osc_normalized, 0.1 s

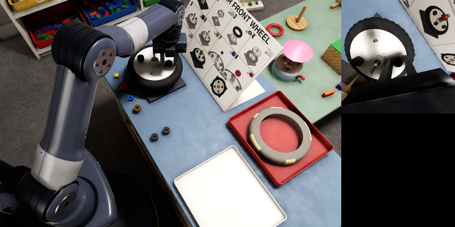R 557 260 103, -1 0 -100, 89 -46 -1, 34. Base. Camera 249 -266 843, 24 41 -88, 86 -51 0

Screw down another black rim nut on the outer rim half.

[0.000, 0.000, 0.000, 0.001, 0.003, 0.342, 0.39, 0.000, 0.000, 0.000]
